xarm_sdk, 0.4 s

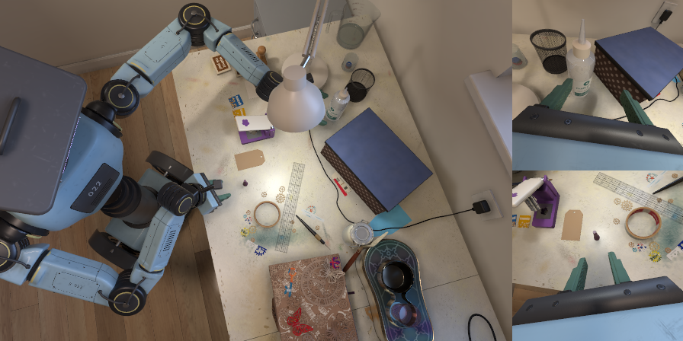R 372 189 98, 26 50 -82, 88 -47 0, 39. L 516 582 117, 77 35 -53, 42 -91 0, 87. Camera 573 52 1099, -14 23 -96, 86 51 0
right.set_servo_cartesian([372.3, 189.4, 98.5, -179.8, -34.6, 61.9])
right.set_gripper_position(303)
left.set_servo_cartesian([515.7, 581.7, 116.7, 179.5, -58.3, 25.2])
left.set_gripper_position(675)

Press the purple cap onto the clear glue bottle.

right.set_servo_cartesian([397.8, 237.9, 85.9, -179.9, -34.9, 61.9])
left.set_servo_cartesian([521.0, 647.2, 124.5, 179.3, -65.2, 24.5])
left.set_gripper_position(712)
